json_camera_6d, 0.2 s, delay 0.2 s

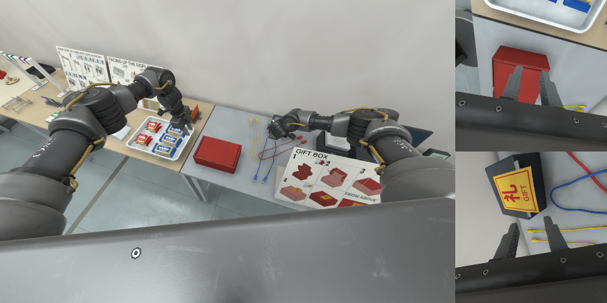R 270 -134 875, 21 -16 96, -23 95 21, 41. L -201 -108 781, 14 52 84, 29 -83 47, 29. Base. Camera 796, 0 -52 -86
{"right": {"position": [0.270, -0.134, 0.875], "rotation": [0.951, 0.264, -0.160, -0.229, 0.951, 0.208], "gripper": 0.041}, "left": {"position": [-0.201, -0.108, 0.781], "rotation": [-0.945, -0.181, 0.273, 0.295, -0.833, 0.468], "gripper": 0.029}, "base": [0.000, 0.000, 0.000]}

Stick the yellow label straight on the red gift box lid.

{"right": {"position": [0.281, -0.130, 0.873], "rotation": [0.946, 0.278, -0.169, -0.241, 0.948, 0.210], "gripper": 0.041}, "left": {"position": [-0.190, -0.111, 0.783], "rotation": [-0.940, -0.194, 0.282, 0.311, -0.828, 0.466], "gripper": 0.029}, "base": [0.000, 0.000, -0.001]}
